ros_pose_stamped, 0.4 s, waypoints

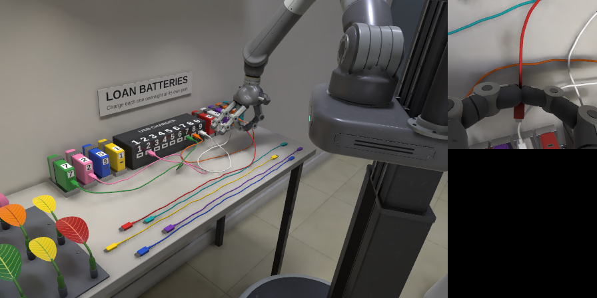R 363 -344 87, 2 9 -100, 71 70 7, 0, tips 0 -13 159, 30 126 155, 0 7 161, -30 126 156. Base. Camera 223 848 608, 16 -88 -46, -97 -22 8
pose: {position: {x: 0.3627, y: -0.3437, z: 0.0870}, orientation: {x: -0.384, y: -0.922, z: -0.043, w: 0.009}}
gripper: {position: 0.0000}
thumb: {thumb_x: 0.0000, thumb_y: -0.0126, thumb_z: 0.1587}
index: {index_x: 0.0303, index_y: 0.1261, index_z: 0.1552}
middle: {middle_x: 0.0000, middle_y: 0.0065, middle_z: 0.1613}
ring: {ring_x: -0.0303, ring_y: 0.1256, ring_z: 0.1559}
base: {forward: 0.0000, left: 0.0000, turn_left: 0.000}

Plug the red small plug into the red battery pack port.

pose: {position: {x: 0.4075, y: -0.3453, z: 0.0741}, orientation: {x: -0.243, y: -0.969, z: -0.045, w: 0.019}}
gripper: {position: 0.0003}
thumb: {thumb_x: 0.0000, thumb_y: 0.0112, thumb_z: 0.1404}
index: {index_x: 0.0303, index_y: 0.1256, index_z: 0.1560}
middle: {middle_x: 0.0000, middle_y: -0.0296, middle_z: 0.1291}
ring: {ring_x: -0.0303, ring_y: 0.1259, ring_z: 0.1556}
